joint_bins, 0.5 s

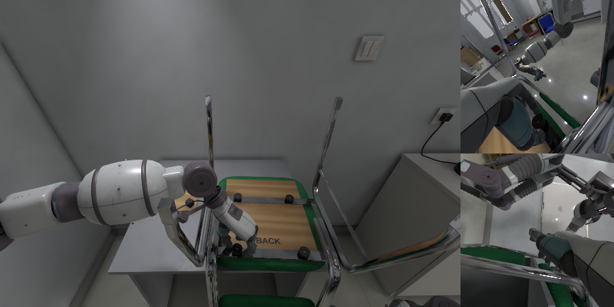R joints 10 22 23 97 111 -100 -153, 441 -319 696, 62 69 -37, -61 72 33, 0, tips 83 118 98, 33 101 130, 7 105 137. L joints 95 40 -84 114 95 -61 -44, 533 -21 838, -1 0 -100, 34 94 0, 19, tips 18 -31 153, 27 -86 154, 9 -55 87. Torso joints 429. Base. Head 0 35. Camera 227 0 1399, 81 0 -58, 0 -100 0

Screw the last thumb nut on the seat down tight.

128 128 128 128 128 128 128 0 128 128 128 128 128 128 128 128 128 128 128 128 128 128 128 128 0 126 113 125 130 144 125 128 128 128 128 128 128 128 128 128
